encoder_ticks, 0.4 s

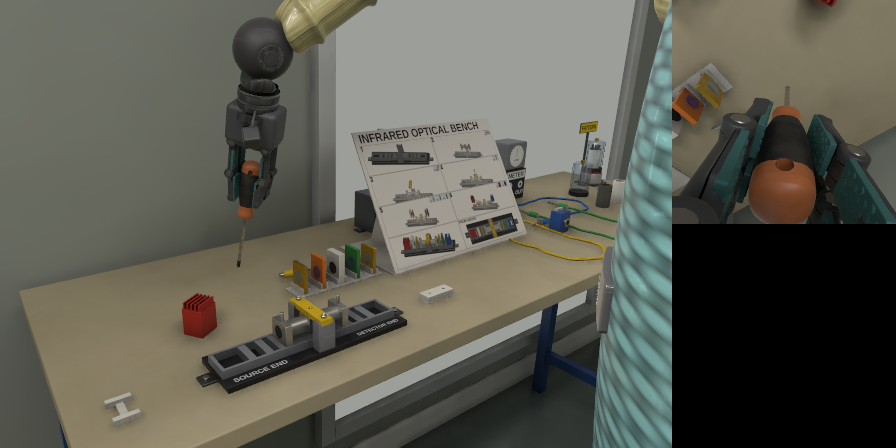R joints 141 46 21 113 94 50 -52, 728 -401 208, 26 -14 -96, 95 23 22, 30. Torso joints 778. Camera 213 299 433, 43 -85 -32, -89 -45 0
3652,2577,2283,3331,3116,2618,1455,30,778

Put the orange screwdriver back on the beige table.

3598,2560,2282,3259,3017,2548,1056,0,778
